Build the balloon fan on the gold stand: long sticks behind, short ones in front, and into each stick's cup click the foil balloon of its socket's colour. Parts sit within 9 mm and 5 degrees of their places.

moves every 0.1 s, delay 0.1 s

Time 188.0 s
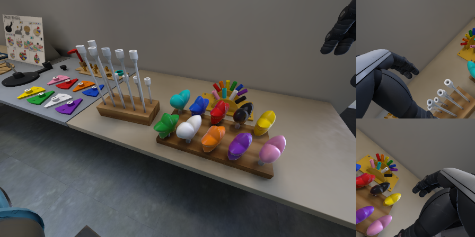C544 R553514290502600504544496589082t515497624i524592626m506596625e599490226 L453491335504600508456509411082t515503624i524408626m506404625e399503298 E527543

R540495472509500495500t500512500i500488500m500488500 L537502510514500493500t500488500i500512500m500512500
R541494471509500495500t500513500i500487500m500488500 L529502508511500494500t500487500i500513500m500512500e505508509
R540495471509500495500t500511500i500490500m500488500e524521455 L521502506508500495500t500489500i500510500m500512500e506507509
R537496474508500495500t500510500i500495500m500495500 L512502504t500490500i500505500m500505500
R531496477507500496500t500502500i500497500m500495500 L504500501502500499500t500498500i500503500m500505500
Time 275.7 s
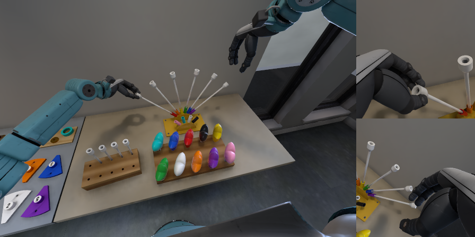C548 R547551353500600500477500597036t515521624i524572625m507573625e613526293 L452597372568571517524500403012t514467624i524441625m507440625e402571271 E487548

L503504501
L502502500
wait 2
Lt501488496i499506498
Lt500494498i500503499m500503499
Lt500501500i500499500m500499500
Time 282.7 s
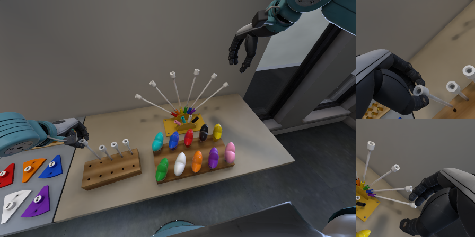C548 R547551353500600500477500597036t515521624i524572625m507573625e613526293 L413603314501600501523501403012t515469624i524440625m506443625e370558234 E487548

L520490533504500491500
L532493533504500488500
L539495532504500486500
L542497529504500485500t501487496i499507498m500506497
L543498527504500485500t501486496m500507497e519511525
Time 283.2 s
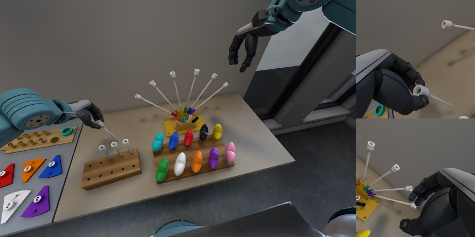C548 R547551353500600500477500597036t515521624i524572625m507573625e613526293 L426597331519598508523503403012t515469624i524440625m506443625e376562247 E487548

L544498527503500485500
L544498527503500485500
L544500526503500485500
L543501526503500486500
L542505526503500486500
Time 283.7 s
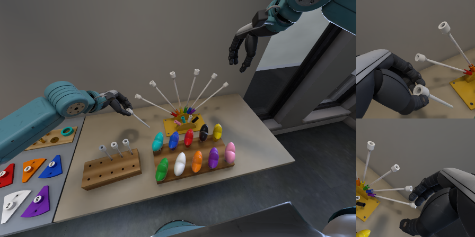C548 R547551353500600500477500597036t515521624i524572625m507573625e613526293 L451596346545588513523502403012t515469624i524441625m506443625e389569261 E487548

L537511524502500489500
L529517521502500492500e524511513
L521518515501500495500
L514516507
L508510502
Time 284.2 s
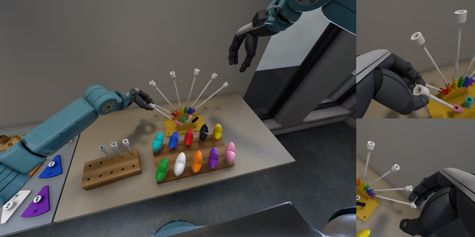C548 R547551353500600500477500597036t515521624i524572625m507573625e613526293 L469602358561578515523500403012t515468624i524441625m506443625e402575269 E487548

L503505501
hold
hold
hold
L500501500
L501503500
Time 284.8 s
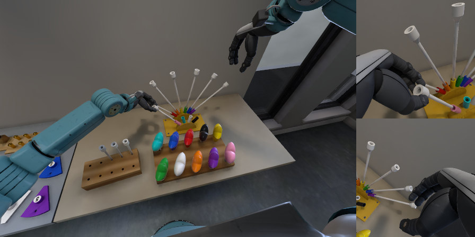C548 R547551353500600500477500597036t515521624i524572625m507573625e613526293 L472605359561578515523500403012t515468624i524441625m506443625e404577269 E487548

L502504500
L503505501
L504505501
L504505501
L504504500
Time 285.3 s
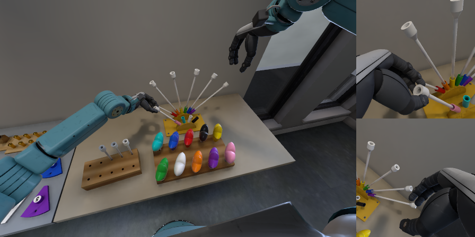C548 R547551353500600500477500597036t515521624i524572625m507573625e613526293 L473607360561578515523500403012t515468624i524441625m506443625e406578270 E487548

L504504500
L504505501
L503505501
L503504501
L503504501
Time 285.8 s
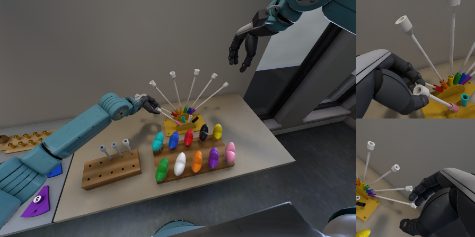C548 R547551353500600500477500597036t515521624i524572625m507573625e613526293 L475609360561578515523500403012t515468624i524441625m506443625e408579270 E487548

L504505501
L504505500
L503504500
L503504501
L504504501
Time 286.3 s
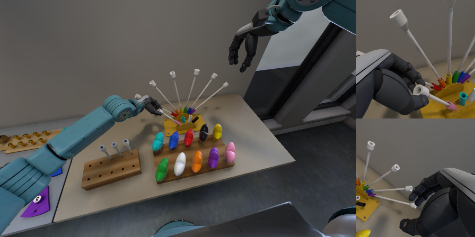C548 R547551353500600500477500597036t515521624i524572625m507573625e613526293 L477612360561578515523500403012t515468624i524441625m506443625e409580270 E487548

L504505501
L504505501
L503504501
L503504500
hold
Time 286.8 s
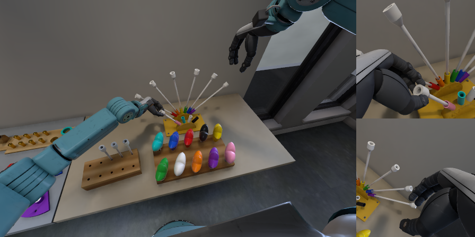C548 R547551353500600500477500597036t515521624i524572625m507573625e613526293 L479614361561578515523500403012t515468624i524441625m506443625e412581271 E487548

L500500500
hold
hold
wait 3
Lt500489497m500506497
Lt500495499i499503499m500502499
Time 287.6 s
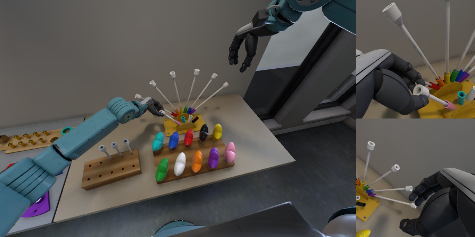C548 R547551353500600500477500597036t515521624i524572625m507573625e613526293 L479614361561578515523500403012t515469624i524441625m506443625e412581271 E487548

Lt500501500i500499500m500499500
Lt500501500
Lt500501500i500498500m500498500
Lt500502500i500498500m500498500
Lt500504500i500495500m500495500
Lt500510500i500490500m500487500
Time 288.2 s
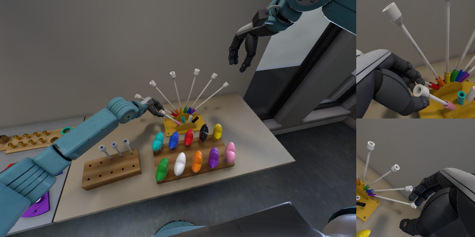C548 R547551353500600500477500597036t515521624i524572625m507573625e613526293 L479614361561578515523500403018t515472624i524438625m506440625e412581271 E487548

Lt500507500i500492500m500489500
Lt500503500
hold
hold
L499500500
L494493498
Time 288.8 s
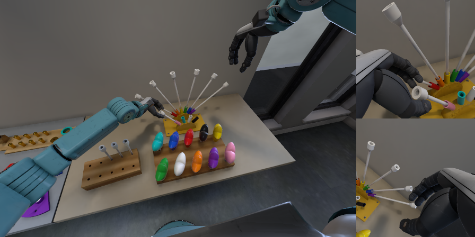C548 R547551353500600500477500597036t515521624i524572625m507573625e613526293 L479614361561578515523500403034t515478624i524429625m506429625e412581271 E487548

L488485496t500501500i499499500m500499500
L484479490500500502500
L482478482500500505500i500499500
L475479474499500508500
L468482469497500512500
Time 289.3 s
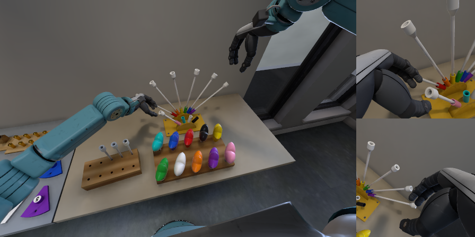C548 R547551353500600500477500597036t515521624i524572625m507573625e613526293 L471605355557581515524502403036t515479624i524428625m506428625e404578268 E487548

L463486466496500514500
L461489465496500515500e469480484
L460491465495500516500
L460491466495500516500
L461493466495500516500
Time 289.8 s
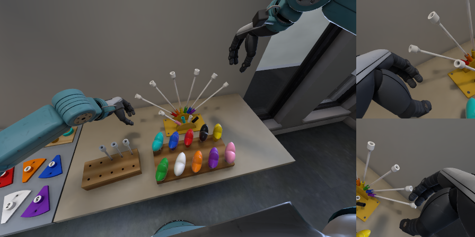C548 R547551353500600500477500597036t515521624i524572625m507573625e613526293 L450599336533594510524502403036t515479624i524428625m506428625e388570259 E487548

L461493465495500516500
L462496466495501516500
L464500469495501515500
L471507476496500512500
L480514483497500508500
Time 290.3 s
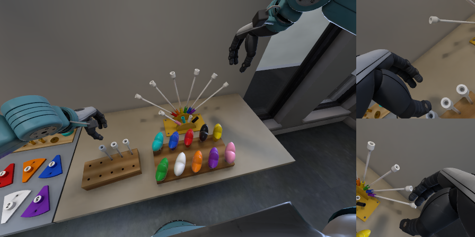C548 R547551353500600500477500597036t515521624i524572625m507573625e613526293 L429597319506600503523501403036t515479624i524428625m506428625e377562248 E487548

L489517491498500505500e495499491
L496518497
L499512500
hold
hold
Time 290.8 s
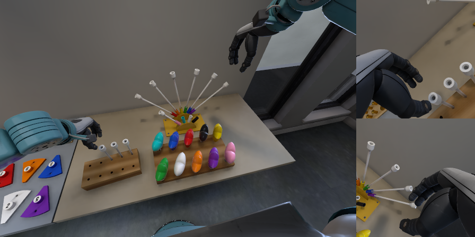C548 R547551353500600500477500597036t515521624i524572625m507573625e613526293 L424604315500600500523500403036t515479624i524428625m506428625e375562243 E487548

hold
L500508500
L500517501
L500523501500500499500
L500524500
L500521500
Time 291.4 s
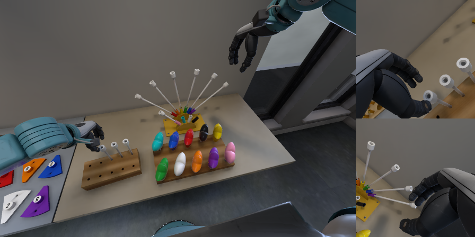C548 R547551353500600500477500597036t515521624i524572625m507573625e613526293 L425611315500600500523500403036t515479624i524428625m506428625e375565242 E487548

L500516500
L501509500
L500503500
hold
Lt500497500i500503500m500503500
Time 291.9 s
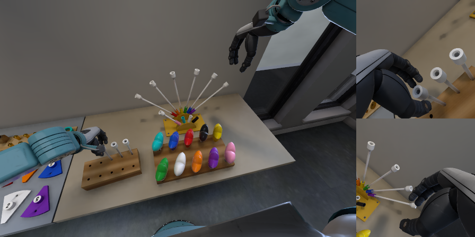C548 R547551353500600500477500597036t515521624i524572625m507573625e613526293 L425618315501600500523500403036t515479624i524428625m506428625e376568241 E487548

Lt500495500i500505500m500505500
Lm500505500
Lt500496500i500505500m500505500
Lt500496500i500505500m500505500
Li500505500m500505500
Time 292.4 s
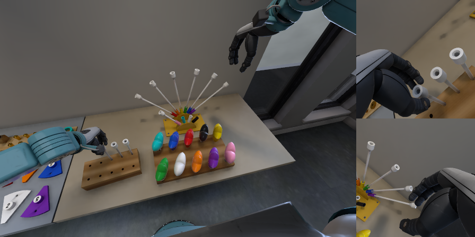C548 R547551353500600500477500597036t515521624i524572625m507573625e613526293 L425618315501600500523500403025t515474624i524434625m506434625e376568241 E487548

Lt500496500i500505500m500505500
Lt500496500i500505500m500505500
Lt500496500i500505500m500505500
Lt500499500i499501500m500501500
Lt500493498i499502499m500503498
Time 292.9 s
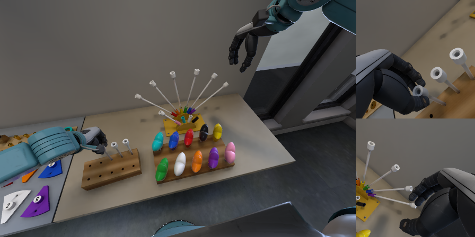C548 R547551353500600500477500597036t515521624i524572625m507573625e613526293 L425617315501600500523500403016t515471625i524440626m506440626e376568241 E487548

Lt501487496i499505498m500505497
L500499500t501484495i499507497m500507496
L500490500
L500480500t501485495i498508497m499508497
L500473500
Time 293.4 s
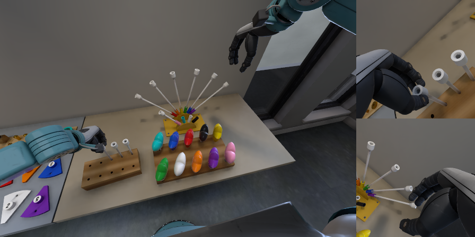C548 R547551353500600500477500597036t515521624i524572625m507573625e613526293 L425615315501600500523500403013t516468624i524441625m507441625e376567241 E487548

L500469501500501500500t501486496
L499470507500502501500
L499473514501504502500e500487511
L505477522502507502500
L513480529503510501500
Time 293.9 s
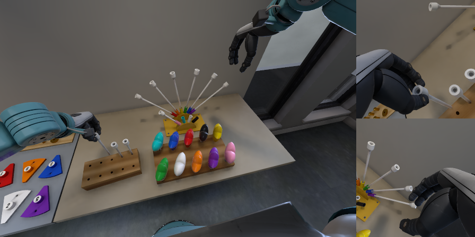C548 R547551353500600500477500597036t515521624i524572625m507573625e613526293 L424600319499600502519502402012t516468624i523441625m506441625e375561244 E487548

L525484529503511499500
L536486526502512497500
L542487523502513496500
L545487521502513496500
L546488520502512495500t499486496m500506498e522497527
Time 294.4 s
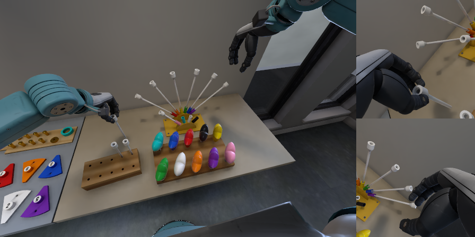C548 R547551353500600500477500597036t515521624i524572625m507573625e613526293 L441591334503600505497505400012t516468624i523441625m506441625e383560259 E487548

L546489519501512495500
L546490519501512495500
L546490519501513495500
L546490519501513495500
L546491520502512495500
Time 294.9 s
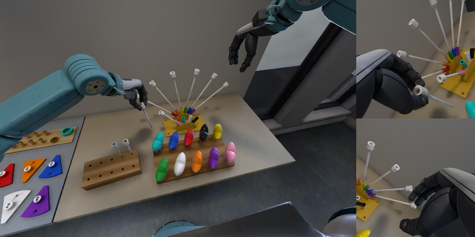C548 R547551353500600500477500597036t515521624i524572625m507573625e613526293 L467586344513599505474508404012t515468624i523441625m506441625e397559273 E487548

L545494522502512496500
L543496525503512497500
L538500529504512497500
L533505530504510498500
L524511526503507498500
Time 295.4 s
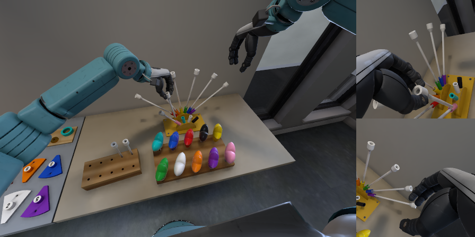C548 R547551353500600500477500597036t515521624i524572625m507573625e613526293 L490584358520598505454514412012t515468624i523441625m506441625e416558284 E487548

L516516519502504499500
L509518511
L505516504501500500500t500488496i499506498m500506497
L501510501t500491497i500505499m500505497
L500503500
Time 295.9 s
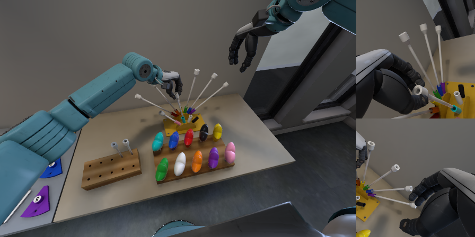C548 R547551353500600500477500597036t515521624i524572625m507573625e613526293 L497591365522597506450516415012t515468624i523441625m506441625e428559287 E487548

Lm500505498
hold
hold
L502501499
L503503498
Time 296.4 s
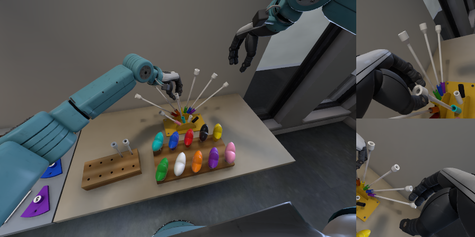C548 R547551353500600500477500597036t515521624i524572625m507573625e613526293 L497592365522597506450517415013t515468624i524441625m506440625e428560286 E487548

L504504498e499499500
L503505499
L502505500
L501505500
L501505500
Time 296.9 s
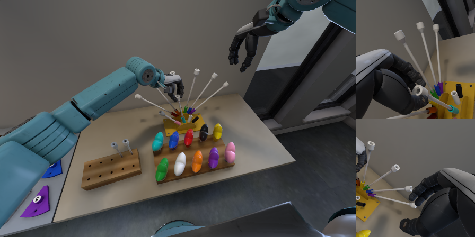C548 R547551353500600500477500597036t515521624i524572625m507573625e613526293 L498594364522597506450517415013t515468624i524441625m506440625e429560286 E487548

L501506500
L501506501500500499500
L500506501
L499506501500500499500
L499506501500501499500
